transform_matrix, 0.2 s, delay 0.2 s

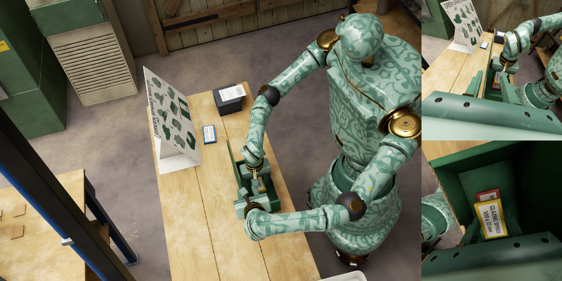R 532 37 861, -1 1 -100, 99 -11 -1, 49. L 614 172 1055, -11 -88 -46, -99 13 0, 39. Base. Camera 804 924 2316, -9 -62 -78, -94 32 -15
right matrix: 0.113 0.993 -0.013 0.532 0.994 -0.113 0.006 0.037 0.004 -0.014 -1.000 0.861; gripper: 0.049
left matrix: -0.059 -0.992 -0.114 0.614 -0.458 0.129 -0.879 0.172 0.887 0.000 -0.462 1.055; gripper: 0.039
base: 0.000 0.000 0.000

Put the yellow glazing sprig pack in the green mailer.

right matrix: 0.113 0.994 -0.008 0.532 0.994 -0.113 0.008 0.038 0.007 -0.009 -1.000 0.830; gripper: 0.040
left matrix: -0.059 -0.992 -0.114 0.614 -0.458 0.129 -0.879 0.173 0.887 0.000 -0.462 1.055
